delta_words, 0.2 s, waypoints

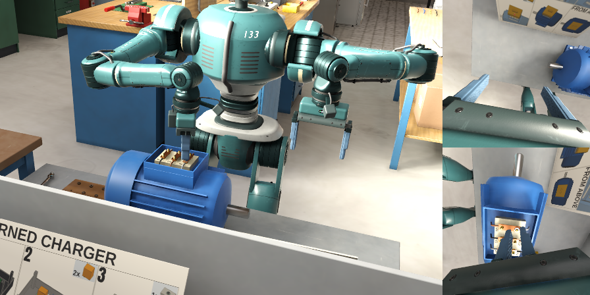R -62 585 1164, 0 100 0, 4 0 -100, 17. L 265 525 1101, -1 100 0, -95 -1 31, 110. Base. Camera 850, 2 44 90, 100 -5 0

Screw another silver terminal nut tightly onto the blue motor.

R left 24 up 14 away 16 ccw 15 L right 0 tipaway 0 B500500500
